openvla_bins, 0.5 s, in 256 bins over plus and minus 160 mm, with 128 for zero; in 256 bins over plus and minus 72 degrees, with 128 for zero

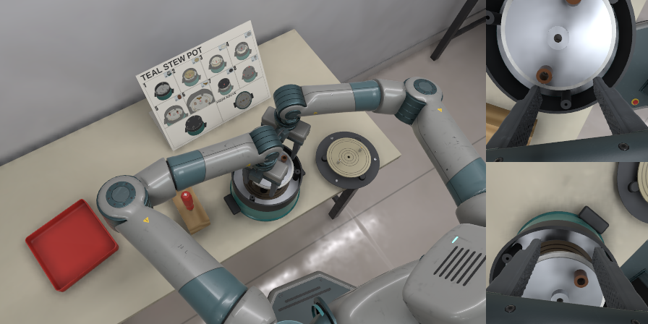R 119 -42 1191, 2 41 91, 87 44 -21, 73. L 50 69 1141, -1 43 90, 87 45 -21, 73. Base. Camera 1227, 0 -42 -91

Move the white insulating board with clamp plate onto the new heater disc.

212 101 139 128 128 128 144 211 101 140 128 128 128 144 128 128 128
